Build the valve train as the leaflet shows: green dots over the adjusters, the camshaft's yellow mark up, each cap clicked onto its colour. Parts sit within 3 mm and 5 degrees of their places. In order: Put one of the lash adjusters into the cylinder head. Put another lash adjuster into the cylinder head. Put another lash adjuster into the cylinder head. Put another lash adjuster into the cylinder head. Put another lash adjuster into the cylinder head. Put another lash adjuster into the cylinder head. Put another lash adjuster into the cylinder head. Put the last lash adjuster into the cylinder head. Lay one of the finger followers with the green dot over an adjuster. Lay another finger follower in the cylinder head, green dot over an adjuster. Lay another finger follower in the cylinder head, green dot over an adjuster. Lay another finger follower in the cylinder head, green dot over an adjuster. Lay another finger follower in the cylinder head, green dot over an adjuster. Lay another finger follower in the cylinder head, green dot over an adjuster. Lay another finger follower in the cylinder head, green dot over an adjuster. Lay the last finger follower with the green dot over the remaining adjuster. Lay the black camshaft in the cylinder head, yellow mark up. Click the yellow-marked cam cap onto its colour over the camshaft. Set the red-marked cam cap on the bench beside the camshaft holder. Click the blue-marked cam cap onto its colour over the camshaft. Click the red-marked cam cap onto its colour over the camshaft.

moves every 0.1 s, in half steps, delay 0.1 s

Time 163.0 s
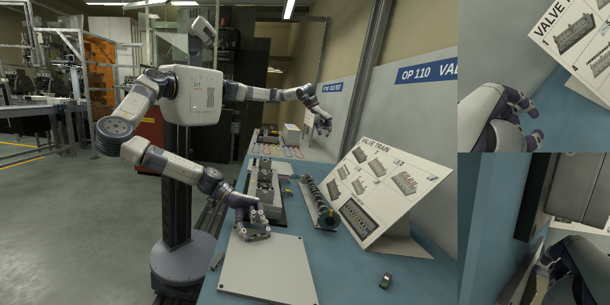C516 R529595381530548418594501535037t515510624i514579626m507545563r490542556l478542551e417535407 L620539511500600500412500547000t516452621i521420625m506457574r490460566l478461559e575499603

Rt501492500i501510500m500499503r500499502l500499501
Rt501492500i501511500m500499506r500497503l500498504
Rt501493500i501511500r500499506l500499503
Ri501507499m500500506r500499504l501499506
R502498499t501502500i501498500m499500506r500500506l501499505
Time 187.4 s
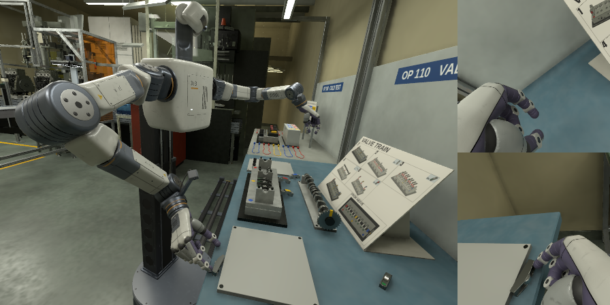C516 R497596361578561487483501402046t515505625i515589625m506544574r490540566l479539559e424512351 L610539524500600500401500516000t516452621i521420625m506457574r490460566l478461559e539498597

R502500496
R493500492
R486500488
R488500479
R494500474
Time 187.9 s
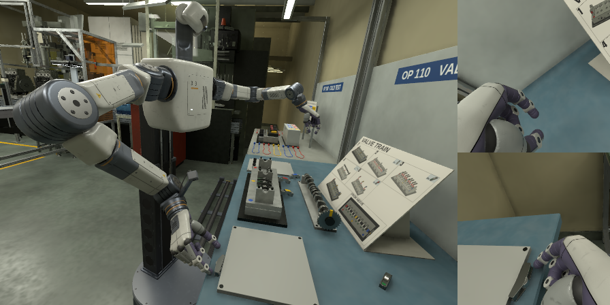C516 R496596359578561487483501402046t515505625i515588625m506544574r490540566l479539559e423512351 L610539524500600500401500516000t516452621i521420625m506457574r490460566l478461559e539498597

R498500478
hold
hold
hold
R507500500498502501500
R513502499498504501500
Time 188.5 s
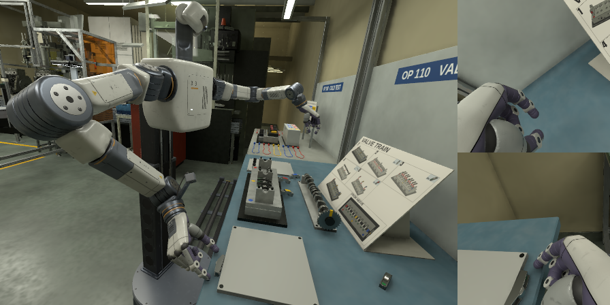C516 R496596356578561487483501402046t515505625i515588625m506544574r490540566l479539559e421510351 L610539524500600500401500516000t516452621i521420625m506457574r490460566l478461559e539498597

R519502500498506501500
R519502500498506501500
R514502501498506501500
R511504498
hold
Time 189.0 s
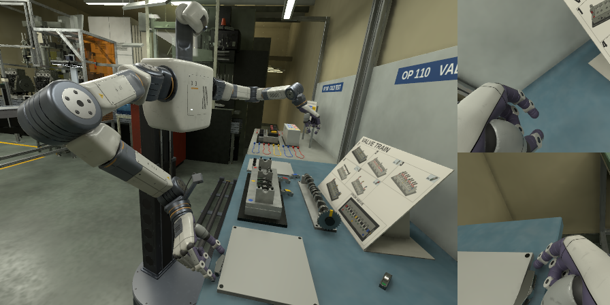C516 R500596356577561483478500402046t515505625i515588625m506544574r490540566l479539559e426513350 L610539524500600500401500516000t516452621i521420625m506457574r490460566l478461559e539498597

hold
hold
hold
Rt500503500i500495500
hold
Ri500495500
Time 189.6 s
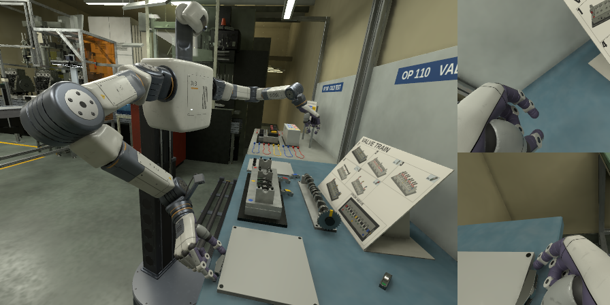C516 R500597356577561483478500402043t515506625i515585625m506544574r490540566l479539559e426513350 L610539524500600500401500516000t516452621i521420625m506457574r490460566l478461559e539498597

Rt500503500i500495500
Rt500503500i500495500
Rt500503500i500495500
Rt500503500i500495500
Rt500504500i500495500
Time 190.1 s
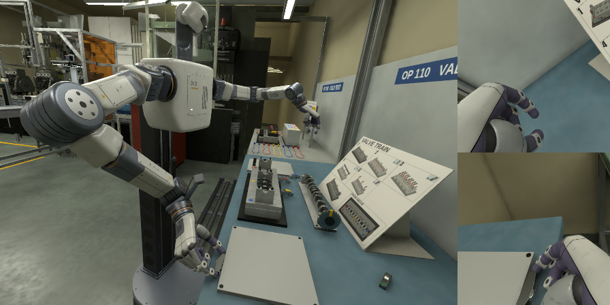C516 R500597356577561483478500402038t515507625i515578625m506544574r490540566l479539559e426513350 L610539524500600500401500516000t516452621i521420625m506457574r490460566l478461559e539498597

R502502499500502500500i500495500
Rt500502500i500497500
Rt501508500i501493499m500500498r500500499l500500499
Rt501514500i502488498m500500497r500500497l500500497
R500500500t501516499i502487497m500500497
R500496500t501517499i502486498m500500497r500500497l501500497
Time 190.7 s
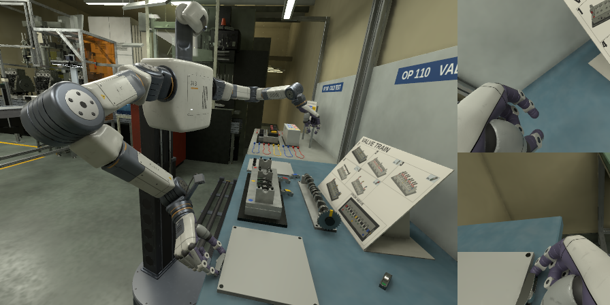C516 R500597356577561482478500403035t515509625i516574625m507544572r490540563l479540557e426513351 L610539524500600500401500516000t516452621i521420625m506457574r490460566l478461559e539498597

R498492501m500500497r500500497
R501488502t501514498i501485497m500500497l501501498
R500482500t502515498i501484497m500500497r500500497l500500498
R502476499
R503478501m500500497r500501497l500500498
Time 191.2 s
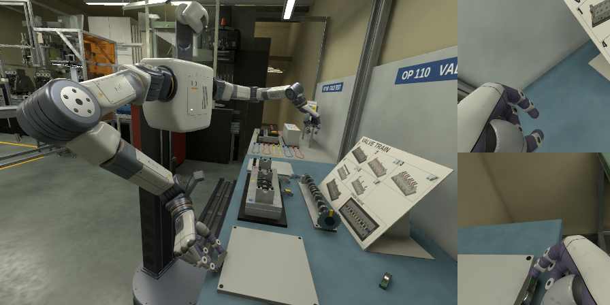C516 R500593356577561482477500403029t514513625i516570625m507544567r490540559l479540554e424511350 L611539524500600500401500516000t516452621i521420625m506457574r490460566l478461559e539499597

hold
R500496500i501486497m500500497l500501498
hold
Rm500501498r500501499l500501499
R500498500
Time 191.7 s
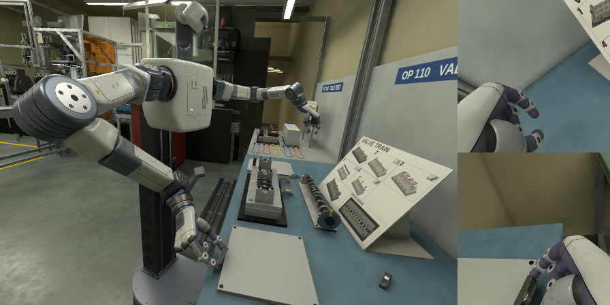C516 R500592356577561482477500403029t514513625i515570625m507544563r490541557l478541551e423510350 L610539524500600500401500516000t516452621i521420625m506457574r490460566l478461559e539498597

R500492500
R500484500r499501499
R505480504500508504500
R510480508504518511500
R518484515508528518500
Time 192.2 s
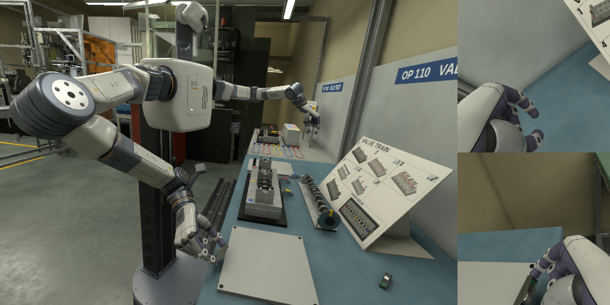C516 R500588356574564479473500404030t514513625i515570625m507545563r490542556l478541551e424509350 L610539524500600500401500516000t516452621i521420625m506457574r490460566l478461559e539498597

R522488517511536523500
R527492521515544529500
R527494521518550531500e605500505
R527496521523554531500e614482509
R527494519526554529500t500516498r500501500e612462513
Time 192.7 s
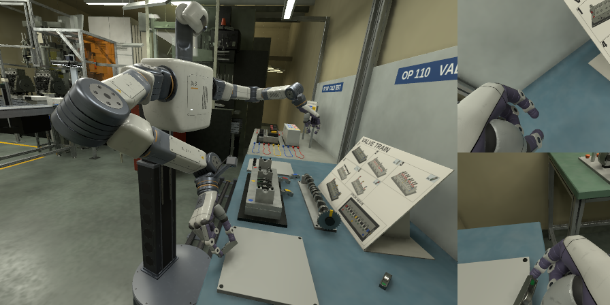C516 R505587360548581467441502420030t515513625i515570626m507545563r490542556l478541551e444510351 L610539524500600500401500516000t516452621i521420625m506457574r490460566l478461559e539499597

R526494517528554528500e598460517
R524496516531554526500e580464518
R523498515534554522500t502512498i502489497e559480517
R524498514535554516500t501508498i501492498e540492513
R519498509530546512500t500498502i499505503m500499512r500497510l501498509
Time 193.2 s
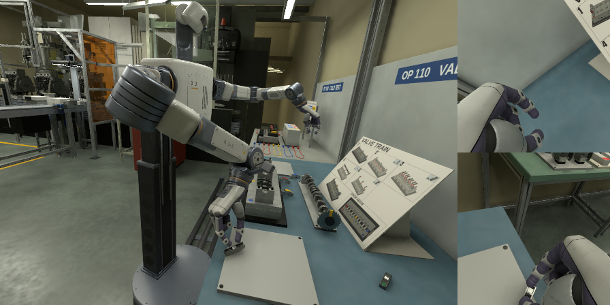C516 R509587364518595475411504454002t516532622i517553622m507545562r490543556l478541551e462503354 L610539524500600500401500516000t516452621i521420625m506457574r490460566l478461559e539499597

Rt499497502i498507504
R501500502506510503500t500499502i499504503
R498500501t500504501i500497501
Rt500505500i500495500
R500500500t500506500i501494500
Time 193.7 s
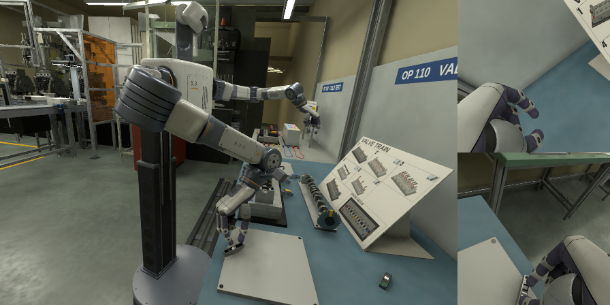C516 R510587365512597481406505465004t515531624i516557626m507544574r490540566l479539560e463504355 L610539524500600500401500516000t516452621i521420625m506457574r490460566l478461559e539499597

Rt500506500i501494500
hold
R498502504t500505500
R492504510t500505500
R489510516t500506500
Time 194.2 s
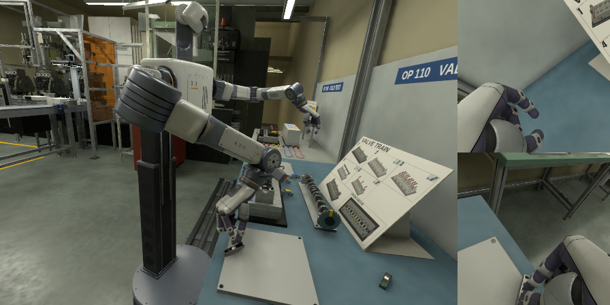C516 R510587366512597481406505465000t515538625i517550625m507544574r490540566l479539560e463504355 L610539524500600500401500516000t516452621i521420625m506457574r490460566l478461559e539499597

R489518520t500505498i500497499m500500499r500500499l500500499
R491524519m500500498r500500498l500500498
R495524512
R498520501t501505499i501496499m500500498r500501498l500500498
R501512495t501505499m500500498r500501498
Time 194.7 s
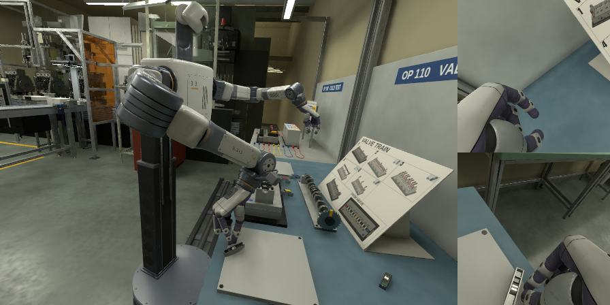C516 R508591369512597481406505465000t515539624i517550625m507544573r490540564l479539558e464506355 L610539524500600500401500516000t516452621i521420625m506457574r490460566l478461559e539499597

R504502491m500500497r500501498l500500498
R507494489i500497499
R508492486r500500499
R507492484r500500499l501501499
R508494482m500500499
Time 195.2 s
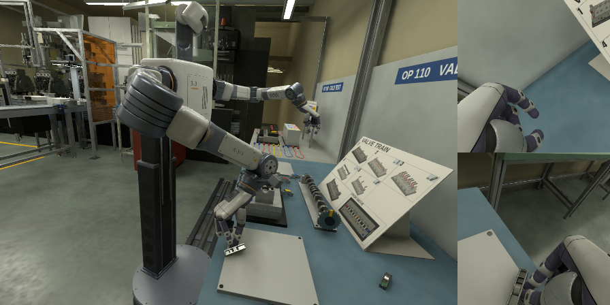C516 R509591367512597481406505465000t515539625i517550625m507544569r490541562l478540556e464506355 L610539524500600500401500516000t516452621i521420625m506457574r490460566l478461559e539499597

R508494482r500500499
R507492484t501509497i502492497
R505484492t502514494i503487494m500500498r500501498l500500498
R502480499t502515494i503486494m500500497r500501497
R498478504m500500497l500500498
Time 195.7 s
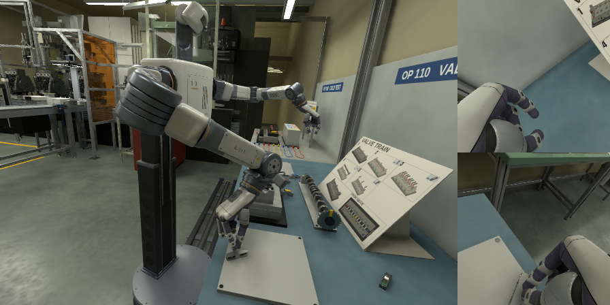C516 R511588364512597481406505465000t516541624i523549625m507544567r490542559l479540554e463505355 L610539524500600500401500516000t516452621i521420625m506457574r490460566l478461559e539499597

R498484504m500500497r500501497l500501498
Ri494493497m500501498l500501498
Rt503500501i494501500m500500497r500501497l500501498
Rt503496502i495502501m500501499r500501499
Rt505494502i499504501m500500503r500499503l501499502
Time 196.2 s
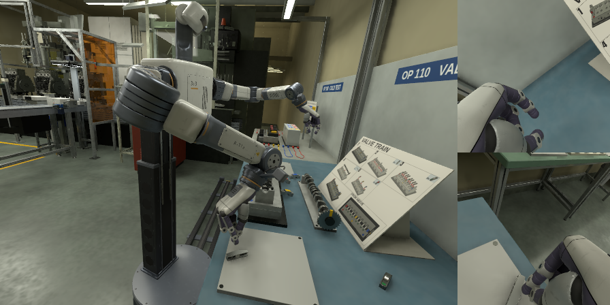C516 R510586364512597481406505465000t509546622i519545623m507544563r490543556l478542551e462504355 L610539524500600500401500516000t516452621i521420625m506457574r490460566l478461559e539499597

Ri500506502m500499506r500498506l501498505
Rt505497501i500505502m500499507r500498506l501498505
Rt505498501i500504502l500499504
Ri501503501
Ri501504502
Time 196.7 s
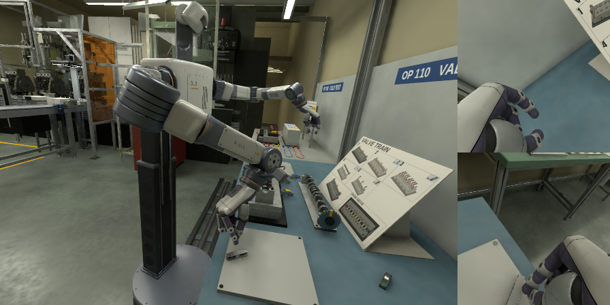C516 R510586364512597481406505465000t509544622i519546624m507543570r490541563l479539557e463504355 L610539524500600500401500516000t516452621i521420625m506457574r490460566l478461559e539499597

R500498500497500499500t504487503i500514504m500500501r500500501
R500498500492500498500t502470503i499530505m500500503r500500502l500500502
R503498501484500496500t502465501i499540501
R503500501475500494500t502472499i498529499r500500502
R503502501466498490500t502485499i498517497
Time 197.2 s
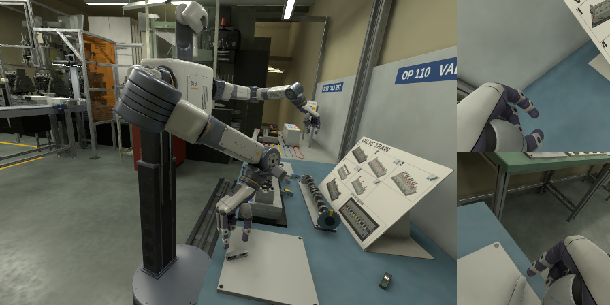C516 R511586364515595472407504465039t512510624i518584628m507543573r490541565l478539559e464504355 L610539524500600500401500516000t516452621i521420625m506457574r490460566l478461559e539499597

R503504501459498489500i498505498
R503504501458498488500t501499500
R504504500461500488500i499500499
R503506498472500491500
R502510499481500495500t501501501i499500500
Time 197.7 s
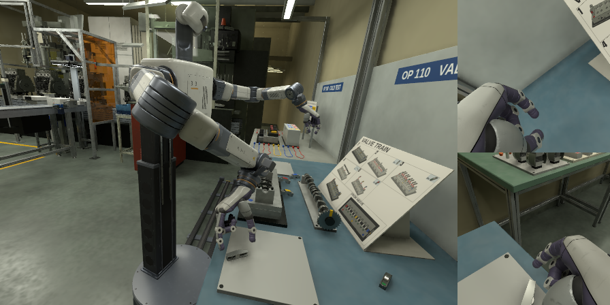C516 R512586363522581446407501463047t514504624i516589626m507544574r490541566l478539559e470507358 L610539524500600500401500516000t516452621i521420625m506457574r490460566l478461559e539499597

R499510498
R500510500i499499500
hold
hold
hold
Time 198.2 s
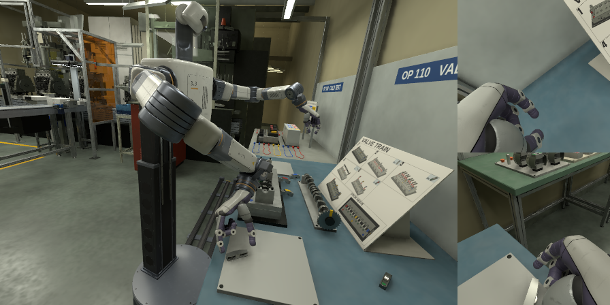C516 R512588362523578441407500463045t515505625i515588626m507544574r490541566l478539559e472509360 L610539524500600500401500516000t516452621i521420625m506457574r490460566l478461559e539499597

R498510501497500499500
R498522501496500498500
R498528501
R500526500e509508507
R500520500
R501514502
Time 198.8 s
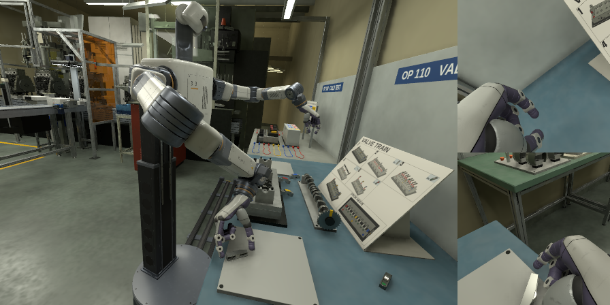C516 R512593362524576440407500463045t515505625i515588626m507544574r490541566l478539559e474512361 L610539524500600500401500516000t516452621i521420625m506457574r490460566l478461559e539499597

R500508500
hold
R499504498t499500499
R499504498500500500500
hold
Rt498500500
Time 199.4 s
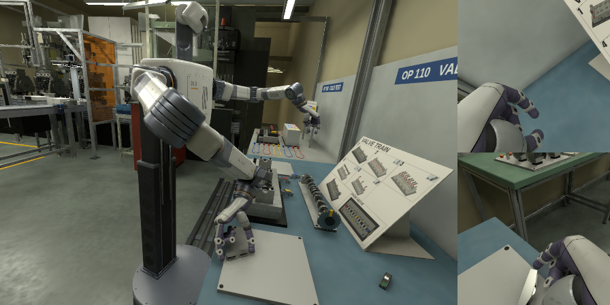C516 R512594363525576440407501463046t516505624i515588626m507544574r490541566l478539559e474512362 L610539524500600500401500516000t516452621i521420625m506457574r490460566l478461559e539499597

hold
Rt498506500i500496500
hold
Ri500496500
Rt498505500i500496500
Rt498505500i500496500
Rt498505500i500495500
Rt498505500i500495500
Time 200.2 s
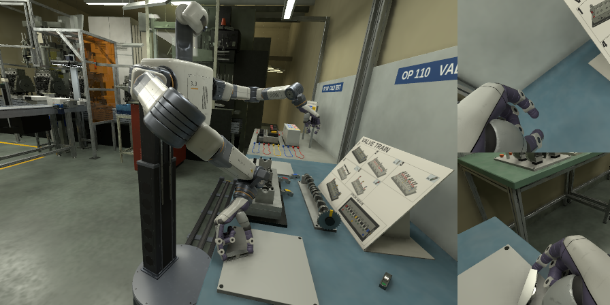C516 R512594363525576440407501463037t517510624i515581626m507544574r490541566l478539559e474512362 L610539524500600500401500516000t516452621i521420625m506457574r490460566l478461559e539499597

Ri500500499
Rt498502500i500497500
Rt499508500i501492500m500500499r500500499l501500499
Rt499513499i501486499m500500497r500500497l501500497
Rt499514499i501485498
R502498499t499515498i502483497m500500497r500500497l501500497
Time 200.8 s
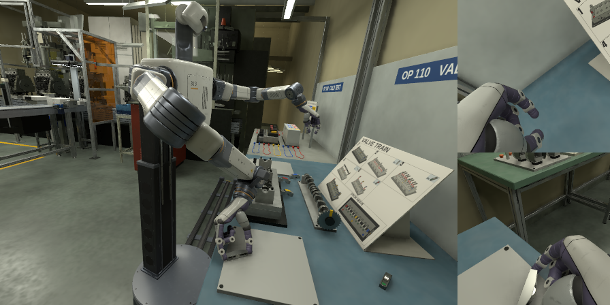C516 R512594363525576440407501463034t517513624i515580626m507544571r490541563l479539557e474512362 L610539524500600500401500516000t516452621i521420625m506457574r490460566l478461559e539499597

R502490499m500500497r500500497l501500498
R503474501503500501500i502484498m500500497l500500498
R502454503506502503500i501485498m500500497r500500497l500500498
R505434513512504505500e499452491
R511420526517506506500t501515498m500500497r500501497l500501498e515422498
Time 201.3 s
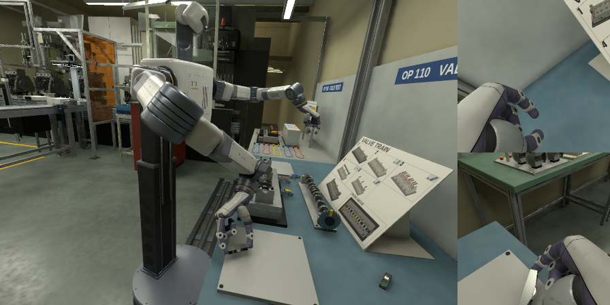C516 R512587364523579443407501464034t515513624i515579625m507544567r491540559l479539554e473507360 L610539524500600500401500516000t516452621i521420625m506457574r490460566l478461559e539499597

R518410550524510509500e531410510
R527410577530512512500e540412521 Le500502500
R535420602539514514500t502515499m500501498r499501499l500501499e550426533
R540434616543514514500e550442538
R542450622545516513500e548468539
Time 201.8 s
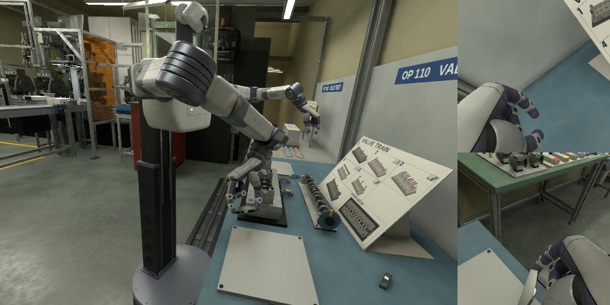C516 R518568383511593464404501473034t516513625i515579625m507545563r490542557l478541552e482488365 L610539524500600500401500516000t516452621i521420625m506457574r490460566l478461559e539499597

R542462626549518513500t501515498r500501499l500501499e545496536
R544472630551518512500e541512534
R544480630554518510500e541530534
R544488630553518508500e539534535
R541492629555518507500e536540534
